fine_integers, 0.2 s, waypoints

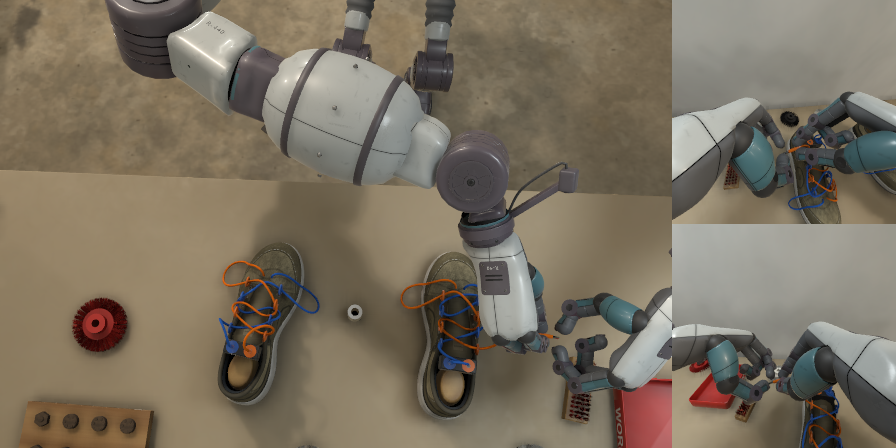R 864 247 212, 19 55 -81, 98 -7 18, 0, tips 20 48 153, 25 68 155, 9 56 79. L 865 279 187, -10 -66 -74, -99 -1 14, 4, tips 24 -41 134, 26 -76 136, 9 -55 92. Base. Camera 980 5 1023, -27 -6 -96, -16 99 -1
86374,24660,21222,-19678,-19340,-7893,0,2039,4813,15336,2450,6826,15515,889,5570,7888,86482,27936,18740,18133,-16958,5429,352,2436,-4126,13356,2635,-7574,13597,896,-5463,9163,0,0,0

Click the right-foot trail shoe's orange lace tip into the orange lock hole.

86429,24605,21212,-19780,-19358,-7795,21,2200,6165,14893,2635,5512,15054,891,5515,7928,86677,28586,18845,18062,-16972,5450,340,2411,-4092,13356,2631,-7572,13599,798,-5425,9240,2,0,1
